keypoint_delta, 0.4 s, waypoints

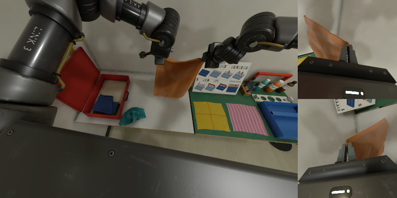R 318 368 499, 7 70 72, -7 72 -69, 6. L 62 367 523, 7 70 72, 6 -72 69, 4. Base. Head 10 58. Camera 1619, 0 85 53, 100 0 0

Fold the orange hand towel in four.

R501499500501497503500503497 L501500499499502498500496504 B500500500
